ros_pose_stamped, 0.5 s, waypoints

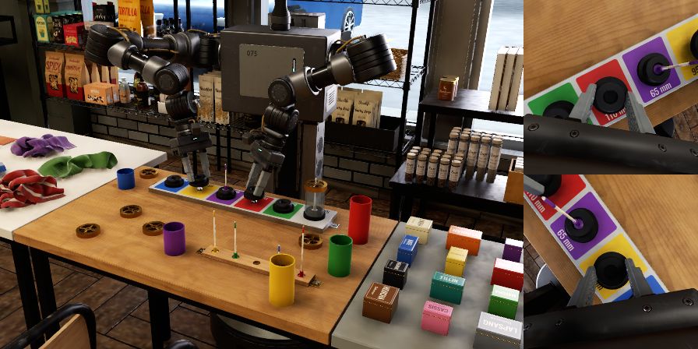R 450 -99 60, 19 32 -93, 87 -50 0, 43. L 467 82 59, 27 -26 -93, -70 -71 0, 44. Base. Camera 1736 604 669, -86 -34 -38, -37 93 1
right_pose: {position: {x: 0.4503, y: -0.0986, z: 0.0604}, orientation: {x: -0.850, y: -0.491, z: -0.166, w: 0.094}}
right_gripper: {position: 0.0431}
left_pose: {position: {x: 0.4673, y: 0.0818, z: 0.0595}, orientation: {x: 0.908, y: -0.373, z: 0.177, w: 0.073}}
left_gripper: {position: 0.0436}
base: {forward: 0.0000, left: 0.0000, turn_left: 0.000}

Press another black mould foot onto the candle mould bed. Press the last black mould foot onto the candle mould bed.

right_pose: {position: {x: 0.4509, y: -0.0971, z: 0.0491}, orientation: {x: -0.850, y: -0.491, z: -0.166, w: 0.094}}
right_gripper: {position: 0.0340}
left_pose: {position: {x: 0.4677, y: 0.0824, z: 0.0499}, orientation: {x: 0.908, y: -0.374, z: 0.176, w: 0.073}}
left_gripper: {position: 0.0338}
base: {forward: -0.0001, left: 0.0000, turn_left: 0.000}
